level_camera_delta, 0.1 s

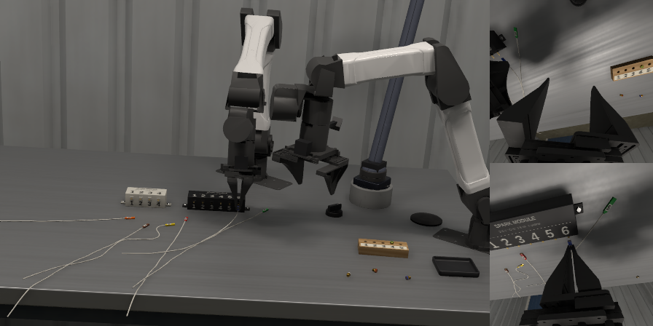R 24 668 1679, 0 96 -27, 100 0 1, 4. L 184 583 1608, -5 100 0, 82 4 -56, 75. Camera 699, 2 32 95, 100 -6 0

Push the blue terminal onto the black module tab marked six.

R500499502500500500496 L500500500
